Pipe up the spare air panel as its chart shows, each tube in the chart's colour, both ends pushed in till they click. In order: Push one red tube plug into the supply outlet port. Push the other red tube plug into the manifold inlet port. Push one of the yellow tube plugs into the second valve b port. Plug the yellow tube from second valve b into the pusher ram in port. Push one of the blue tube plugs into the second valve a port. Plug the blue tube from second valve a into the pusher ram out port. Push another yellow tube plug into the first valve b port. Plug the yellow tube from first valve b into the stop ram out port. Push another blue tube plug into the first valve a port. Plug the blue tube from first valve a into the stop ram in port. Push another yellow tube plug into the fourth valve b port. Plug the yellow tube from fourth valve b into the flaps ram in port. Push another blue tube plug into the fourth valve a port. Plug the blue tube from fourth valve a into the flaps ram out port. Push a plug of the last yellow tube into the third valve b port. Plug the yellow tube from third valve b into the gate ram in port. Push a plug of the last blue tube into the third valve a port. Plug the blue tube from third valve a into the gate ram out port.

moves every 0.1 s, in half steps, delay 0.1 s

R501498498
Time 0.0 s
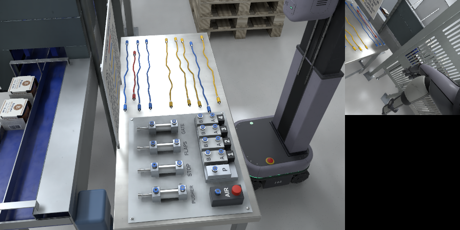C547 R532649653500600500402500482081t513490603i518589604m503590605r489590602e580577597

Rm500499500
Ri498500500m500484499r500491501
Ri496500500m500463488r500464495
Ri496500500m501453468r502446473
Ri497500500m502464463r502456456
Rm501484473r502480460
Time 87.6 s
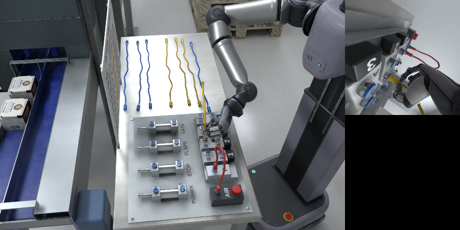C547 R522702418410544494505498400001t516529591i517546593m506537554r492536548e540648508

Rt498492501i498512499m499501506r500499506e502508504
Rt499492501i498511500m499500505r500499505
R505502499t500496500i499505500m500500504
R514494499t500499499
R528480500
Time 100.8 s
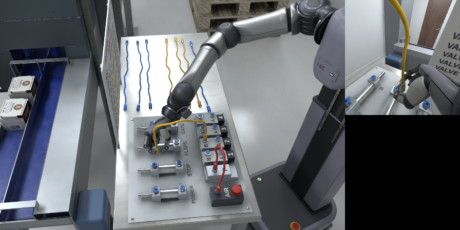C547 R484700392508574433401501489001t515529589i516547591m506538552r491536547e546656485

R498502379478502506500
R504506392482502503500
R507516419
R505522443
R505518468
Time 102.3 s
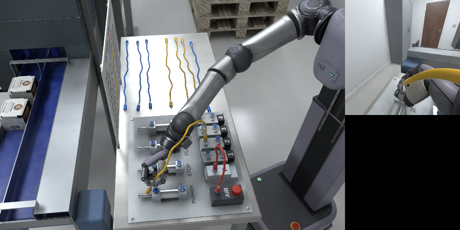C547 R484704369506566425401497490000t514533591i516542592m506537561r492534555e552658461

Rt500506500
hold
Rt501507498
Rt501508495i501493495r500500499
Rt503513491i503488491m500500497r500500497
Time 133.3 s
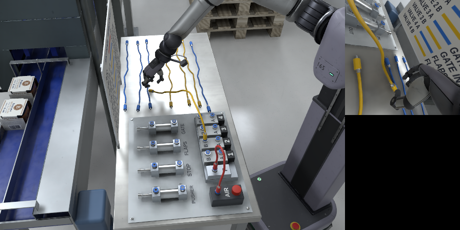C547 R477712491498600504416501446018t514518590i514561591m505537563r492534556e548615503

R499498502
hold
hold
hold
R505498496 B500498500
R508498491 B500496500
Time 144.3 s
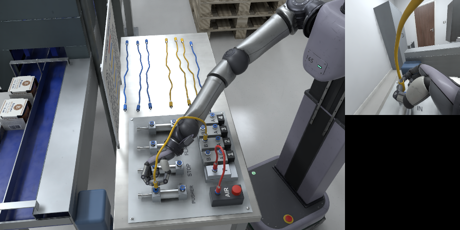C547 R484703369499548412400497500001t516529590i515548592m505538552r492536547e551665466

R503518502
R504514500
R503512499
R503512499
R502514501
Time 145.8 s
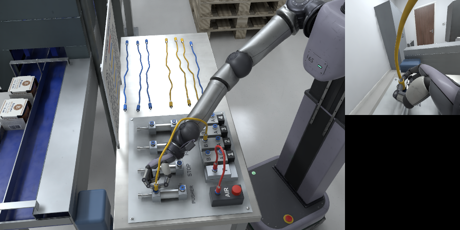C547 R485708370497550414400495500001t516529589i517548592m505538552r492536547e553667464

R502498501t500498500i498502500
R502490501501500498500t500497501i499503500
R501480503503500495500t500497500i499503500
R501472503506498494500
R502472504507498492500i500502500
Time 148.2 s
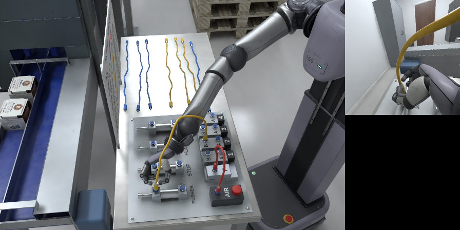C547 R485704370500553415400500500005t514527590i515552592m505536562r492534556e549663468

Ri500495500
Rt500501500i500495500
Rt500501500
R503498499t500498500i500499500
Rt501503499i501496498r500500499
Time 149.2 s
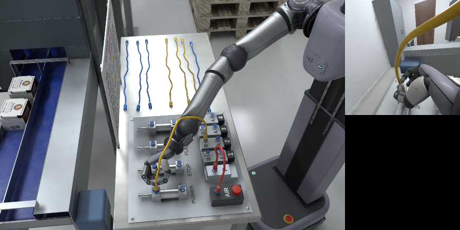C547 R485704370501553415400501500000t515529590i517546592m505536559r492534552e549662467

R501518503t501509496r500500498
R501522503m500500497r500500498
R499524502502500501500
R498528503i495493496m500500498r500500498
R496530502
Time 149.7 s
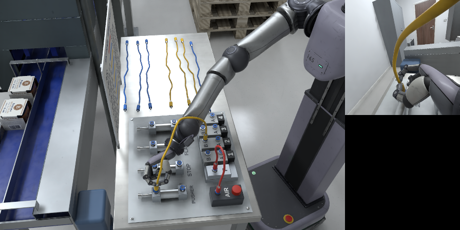C547 R485705370501552415400500499000t517530589i521545592m505536555r492534550e550662466

R496530502i497492495m500501498r500501498
hold
hold
hold
Rr500501499
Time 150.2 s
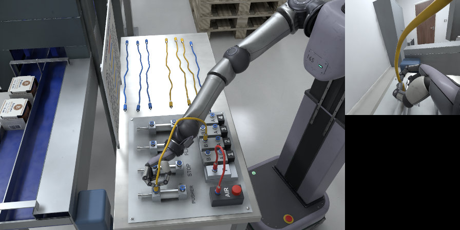C547 R485706370501552415400500499000t518531589i522546592m505537553r492536547e550663465

hold
R497514501
R498504499
R498496499
R498492499
R498492499
hold
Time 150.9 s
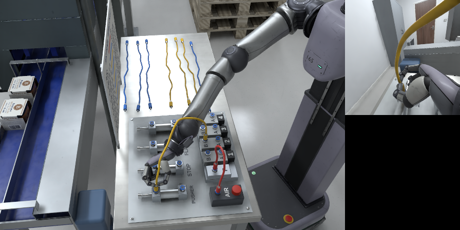C547 R485705370501553415400501500000t516530590i521545592m505537553r492536547e550662466

hold
hold
Rt499507497i496493496m500500501r500500501
R501500498t499501499i495501498m500500504r500499504
Rt499494500i495509499m500500505
R502504501t499492501i497512499m500498507r500498506
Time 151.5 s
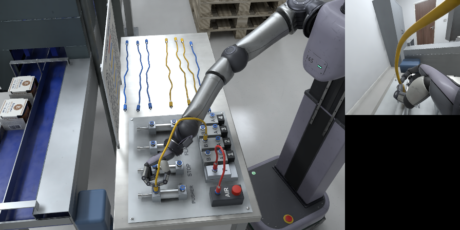C547 R484705370500553415400500500001t515529589i516548591m505537556r492535550e550662466

R503504502491494499500t499491502i498511500m500499506r500499506
R502502504482486499500t500495500i499505500
R499498518476482498500t500498500
R497494533475482499500
R495494553479486500500
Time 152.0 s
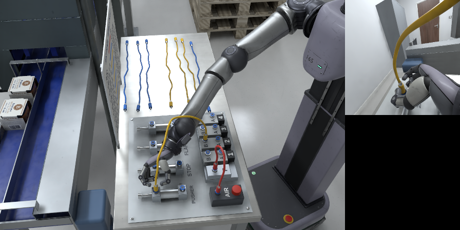C547 R484705372508544410400501492014t514521591i514558591m505536562r492534556e549662468

R497494565484488500500
R496496571
R498496575
R505496584506500501500
R518494593518500501500
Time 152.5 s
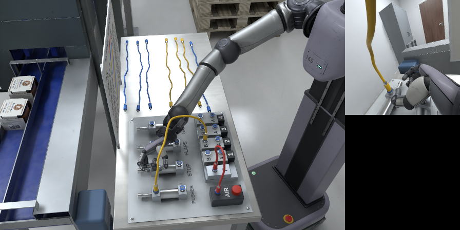C547 R483705386512538408401500487014t514521591i514558591m505536562r492534556e545665484

R538492607526502503500e497496639
R560490617533502503500e508494647
R575492622535502504500
R579490624536500505500
R579492624536500505500
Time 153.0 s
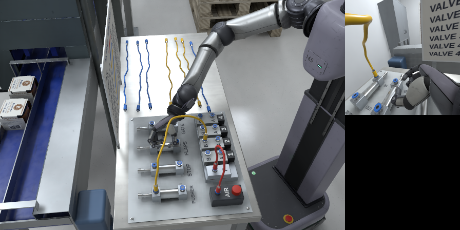C547 R493704409509557418401500489014t514521591i514558591m505536562r492534556e546663513

R576496624537502503500
R576498624537502503500
R575500626537502503500e542450603
R575502626537502503500e550450598
R576504624537502503500e555452589
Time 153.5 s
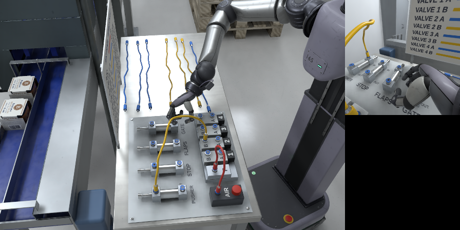C547 R507704435506576435400500491014t514521591i514558591m505536562r492534556e553653535

R577506623534502501500
R580510622530500501500
R581514620521500500500
R581518616
R577526602
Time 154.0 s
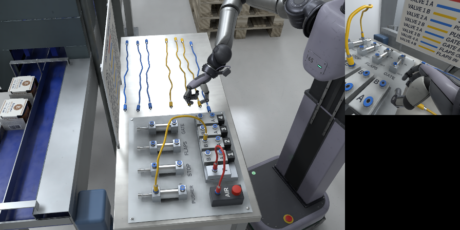C547 R523706461504586449400500492014t514521591i514558591m505536562r492534556e567642552

R568534583
R550542549
R531546518
R516536500
R507522495
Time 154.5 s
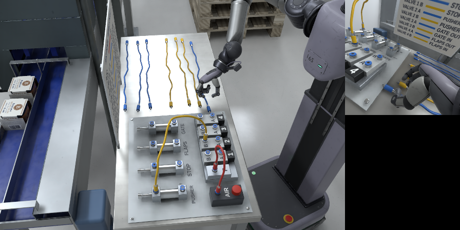C547 R532714471504586450400500491014t514521591i514558591m505536562r492534556e574638556

hold
hold
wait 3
R499498497
R498500496
hold
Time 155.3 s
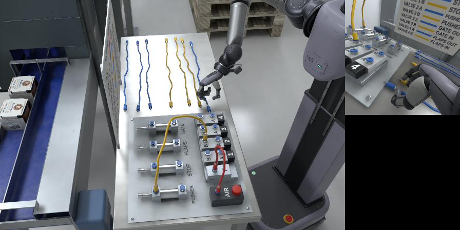C547 R533715471504586450400500492014t514521591i514558591m505536562r492534556e573639556

hold
hold
hold
R497498498 B499500500
R492498498 B496501500
R483498497 B493503500
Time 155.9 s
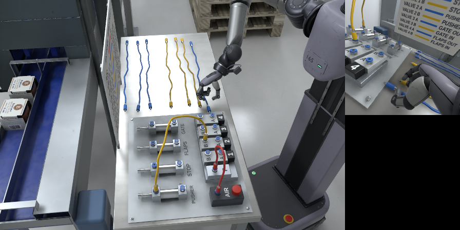C547 R532715471504586450400500492014t514521591i514558591m505536562r492534556e573639556

R481498496 B491504500
R480498495 B490503500
R480500495 B492502500
R485500498 B495502500
hold
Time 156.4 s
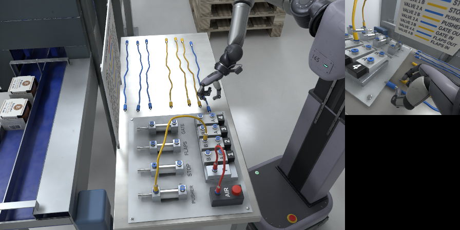C547 R533715471504586450400500491014t514521591i514558591m505536562r492534556e576640555

hold
hold
hold
hold
hold
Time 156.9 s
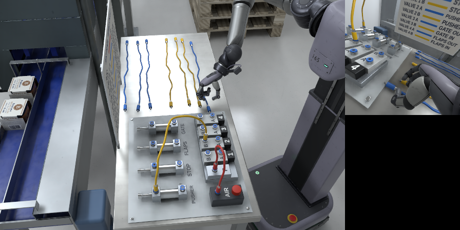C547 R532715471504586450400500492014t514521591i514558591m505536562r492534556e576640555

R500500496t500501500
R501508487500496500500i500499500
R501518478502492501500t500504498i500496499m500500499r500500499
R502530473502488501500t500501499i500499500m500500501r500500499
R503538474502490501500t500504499i500497499m500500499
R503538483t500501501i500499501m500500501r500500501
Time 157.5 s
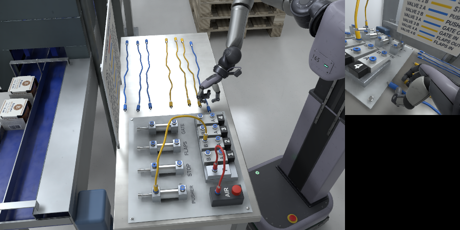C547 R533718468506587450401500487010t514523590i514556591m505536562r492534555e573643553

R504532489500496500500t500501500i500498500r499500500
R503522495t500500501i500500501r500500501
Rt500502499i500497499m500501500r500500499
Rt501505498i501494498m500500498r500500497
Rt500499500i500500501m500501501r500499500
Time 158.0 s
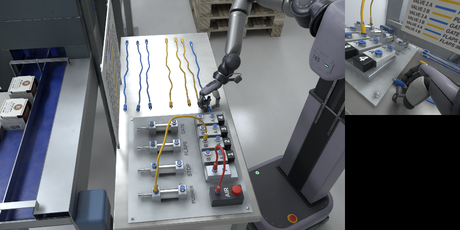C547 R533723466507587451401499485007t514525590i515553591m505536562r492534555e572645552

Rt500498501i500502501r500500501
Rm500501502
hold
hold
Rm499501502
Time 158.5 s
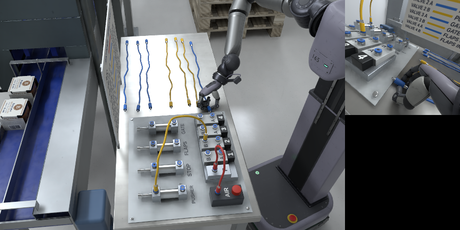C547 R533724466507587451401500485008t515525590i515554592m505536562r492534555e572646551

hold
Rt500499501
Rm500500502
Rt500502501i500498500m500500501
Rt500504500i500495500
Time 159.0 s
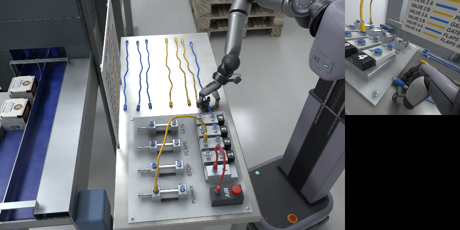C547 R533724466507587451401500485008t515525591i515554592m505537562r492534555e572645551

Rt500504500
Rt500503500i501495500
Rt500498499i500499499
Rt500504497i501494496m500500499r500500499
Rt501510494i502489493m501500497r500500497
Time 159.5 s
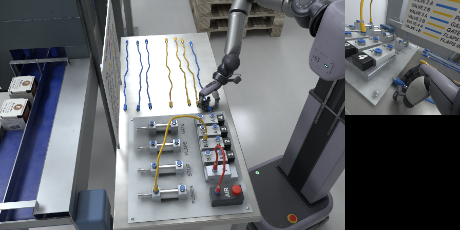C547 R533724466507587451401500485004t515527590i515550592m505537562r492534555e572646551

Rt501513494i502488493
Rt501509496i502492496m500500497
Ri500492496m500500497r500500498
Rt501508497i498493497r500500498
Rt500505498i498494498m500500497r500500498
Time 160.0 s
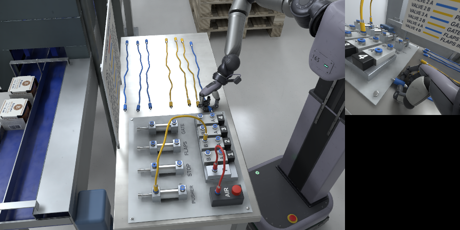C547 R533724466507587451401500485001t515528589i517548591m505537557r492534552e572646551

Rr500500498
Rm500500498r500500498
R501500498t501507497i502492496m500500498r500501498
Rt501506498i501494497r500501498
Rm500501498
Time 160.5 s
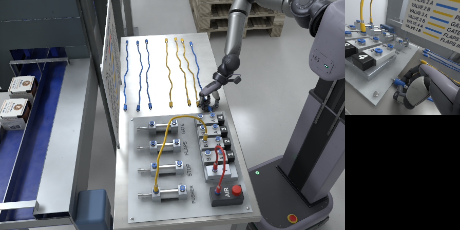C547 R533724466507587451401500485002t514528590i516548591m505537554r492535549e572646551

Rr500501499
Rr500501499
R501496498
R501480498502502501500
R500464496505502507500
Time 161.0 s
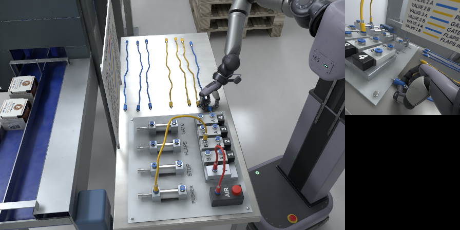C547 R533723466507587451401500485003t514528590i515548591m505538552r492536547e572645552

R499456490512502519500
R498454487518502529500
R497458482523502536500
R493460480525502540500
R491462476526502543500
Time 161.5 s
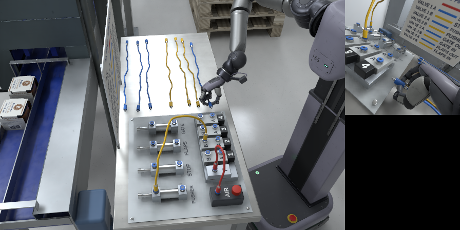C547 R532715464490592461402483485003t515528590i515548591m505538552r492536547e571645551

R491464476526500543500
R490466473526498543500
R490466473527496541500
R492468470525494540500e477532471
R492468470525492540500e480532470
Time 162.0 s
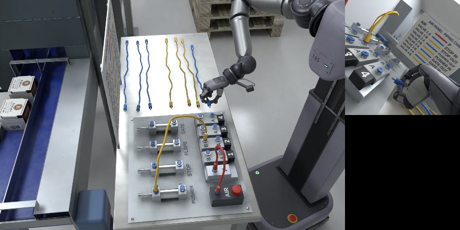C547 R529708460464590477411459479003t515528590i515548591m505538552r492536547e566650545

R492470470527490541500
R494468471528490539500
R496470470528488539500
R499468469527486537500
R500470468527484537500
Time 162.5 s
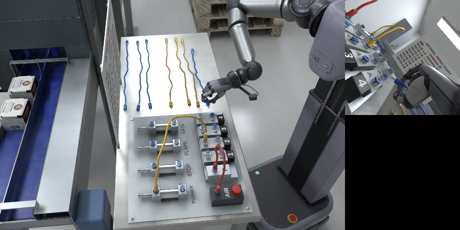C547 R527702455441580490427442463003t515528590i515548591m505538552r492536547e562655539

R502470469527484537500
R504470470529482538500
R505470471528480535500
R505468471529478533500
R508470470530478531500e494500494
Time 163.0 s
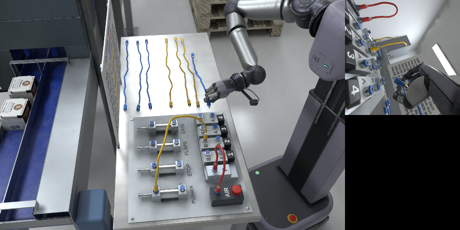C547 R527695449424565495449436443003t515528590i515548591m505538552r492536547e559656535

R508470470530476531500
R509472468529474530500
R510474467530474529500
R509478464531472527500
R510482462530470524500
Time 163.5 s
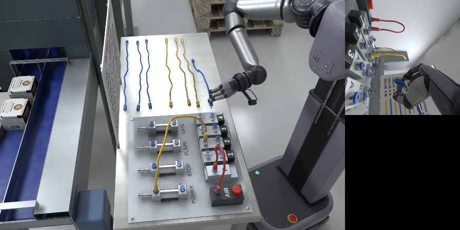C547 R528689443413549493473442423003t515528590i515548591m505538552r492536547e558655534

R510486462530470524500
R511490460531468522500
R510494459532468521500
R510498458531466518500
R510504458532466516500e492488493
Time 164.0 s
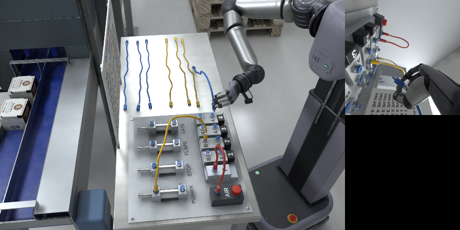C547 R530687435409538483500458409003t515528590i515548591m505538552r492536547e556652533

R511508456533468514500
R511512453535472511500
R511518449540482507500
R511524444544490504500
R513534445545496503500
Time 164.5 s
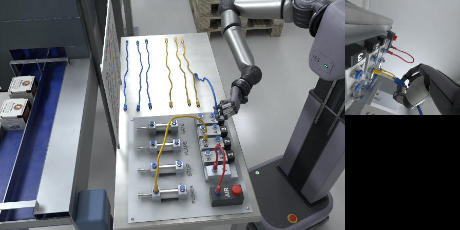C547 R532690425410536476518482403003t515528590i515548591m505538552r492536547e551650526

R512544451540498502500t499508496i501493496
R510550467527500502500t500509495i502491495e474498432
R506550481t500511495i502490495
R505534491t500509496i502491496
R502518497t500510495i501490495
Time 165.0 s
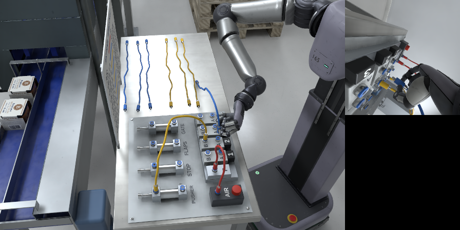C547 R533699419409539483519500402002t515528590i516548592m505538552r492536547e547650514

Rt500508496i501491495
Rt500505498i501494497
hold
hold
hold
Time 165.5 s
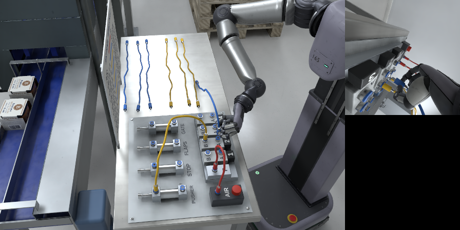C547 R533700419409539483519500402003t514528590i515548592m505538552r492536547e547651514

hold
R503498499502500501500
hold
hold
hold
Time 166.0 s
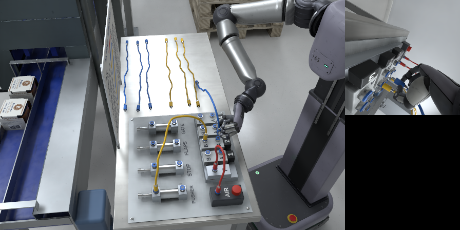C547 R533700419409539483519500402003t514528590i515548592m505538552r492536547e546650514

hold
hold
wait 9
R504508498500500504500
R504514498498500508500
R504518498
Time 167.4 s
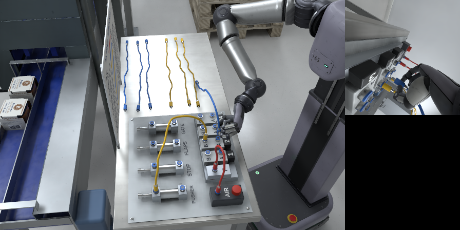C547 R533701419409537483519501402003t514528590i515548592m505538552r492536547e547651513

R502516497
R501514498
R500512500
R502514501
R501514503
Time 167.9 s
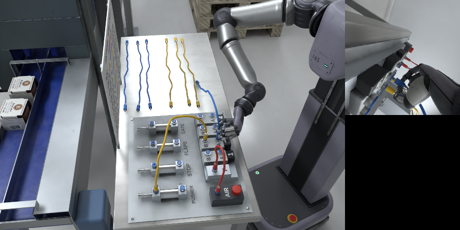C547 R533704419408535482519500402003t514528590i515548592m505538552r492536547e547653512

R501514503t501508497i501493496
Rt502509496i502491495
Rt502510495i502490494
Rt503511494i503488493
Rt503512494i503487492
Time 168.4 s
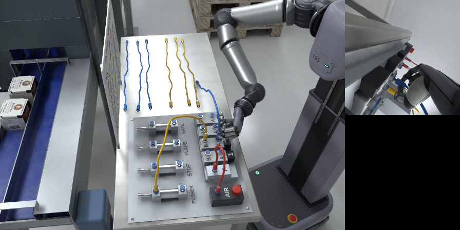C547 R533704419408535482519500402002t513529589i515548592m505538552r492536547e547654512

Rt503513494
R500506500502500501500
hold
Rt503512494
R500504500t501506498i501493497
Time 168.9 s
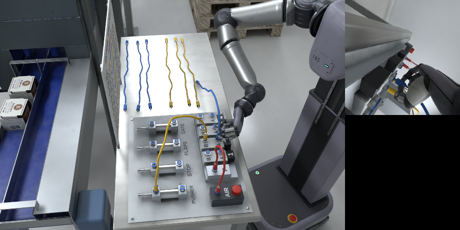C547 R533704419408535482519500402001t513529589i515548591m505538552r492536547e547654512

R503502499t500499500i500499500
R503500499500500500500t500498500i500501500
Rt500497500i500503500
R501494498t500497501i499503499
R503488499
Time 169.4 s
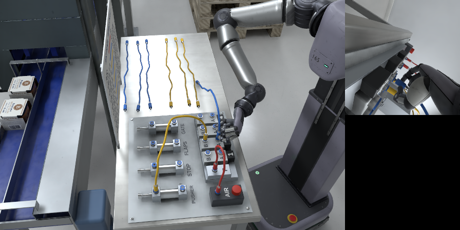C547 R534705419408535482519500402006t513525590i515551592m505538552r492536547e547654512

R502480501t500499500i500502500
R503476502t501500499i500502500m500499502r500499502
R502480501t501501500i500502500m500499505r500499504
Rt501500501m500498506r500498505
Rt501500501m500499506r500499505
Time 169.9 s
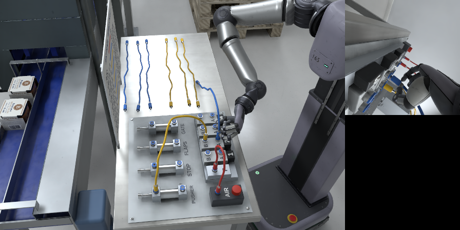C547 R534701419408535482519500402008t514525590i515554591m505536557r492535550e547652513

Rm500500505r500499504
Rr500500503
Rr500500502
R503498499503500499500t500505500i500495500m500500501
hold
R501498498i500495500
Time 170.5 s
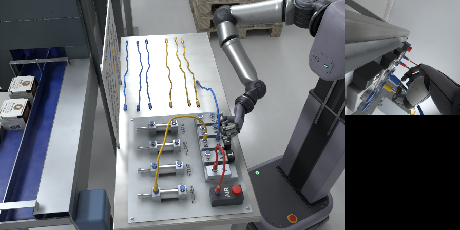C547 R534701419408535482519500402005t514527591i515552592m505536562r492534555e547651513

Ri500495500
Rt500496500i500495500
Ri500495500
Rt500501499i500498499
Rt501505498i501497497m500500498r500500498
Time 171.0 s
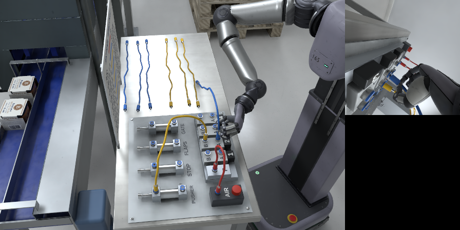C547 R534701419408535483519501402003t514526591i515546592m505536562r492534555e546651513

Rt501507498i501497497m500500497
R502498497r500500497
R503500495m500500497
R503502495m500500497r500500498e502508501
R502506497i500496498r500500498
